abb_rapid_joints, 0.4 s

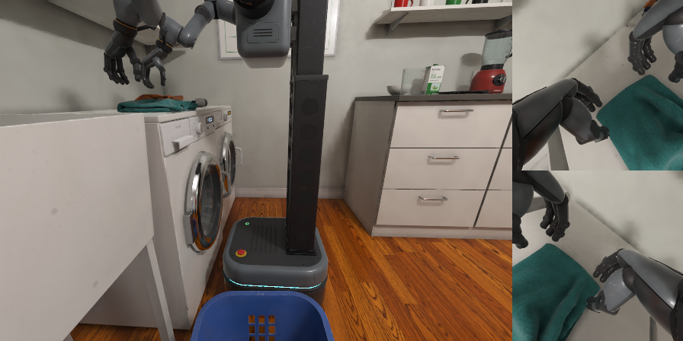R joints 113 60 -119 131 57 -48 105, 499 -37 960, -13 9 -99, 99 9 -12, 41, tips 16 18 124, 26 75 125, 6 76 125, -15 76 121. L joints 60 74 -66 133 56 -65 71, 509 111 965, -13 -8 -99, -97 19 11, 41, tips 16 -18 124, 26 -76 125, 6 -76 125, -15 -76 121. Torso joints 641. Base. Camera 13 885 884, 8 -95 -31, -100 -7 -2
T_ROB_R: MoveAbsJ [112.6,60.4,-118.8,131.3,57.3,-47.6,105.0], vmax, fine, tool0;
T_ROB_R: g_MoveTo 41.2;
T_ROB_R: Set_thumb [16.3,17.9,123.6];
T_ROB_R: Set_index [26.1,75.2,124.8];
T_ROB_R: Set_middle [5.6,76.0,124.7];
T_ROB_R: Set_ring [-15.2,76.1,121.0];
T_ROB_L: MoveAbsJ [60.4,74.1,-66.5,133.3,56.1,-65.1,70.6], vmax, fine, tool0;
T_ROB_L: g_MoveTo 41.1;
T_ROB_L: Set_thumb [16.3,-18.2,123.7];
T_ROB_L: Set_index [26.1,-75.5,124.6];
T_ROB_L: Set_middle [5.6,-76.0,124.6];
T_ROB_L: Set_ring [-15.2,-76.3,120.8];
Set_torso [641.0];
Set_base [0.0,0.0,0.0];

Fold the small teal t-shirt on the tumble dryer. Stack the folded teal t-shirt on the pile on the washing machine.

T_ROB_R: MoveAbsJ [105.7,58.7,-119.4,126.5,41.9,-47.2,111.2], vmax, fine, tool0;
T_ROB_R: g_MoveTo 40.9;
T_ROB_R: Set_thumb [16.5,18.5,123.7];
T_ROB_R: Set_index [25.7,75.3,124.7];
T_ROB_R: Set_middle [5.6,75.4,124.6];
T_ROB_R: Set_ring [-15.1,76.2,121.0];
T_ROB_L: MoveAbsJ [56.2,71.2,-68.4,128.5,43.2,-59.0,72.4], vmax, fine, tool0;
T_ROB_L: Set_thumb [16.5,-18.8,123.7];
T_ROB_L: Set_index [26.1,-75.6,124.6];
T_ROB_L: Set_ring [-14.8,-75.5,120.7];
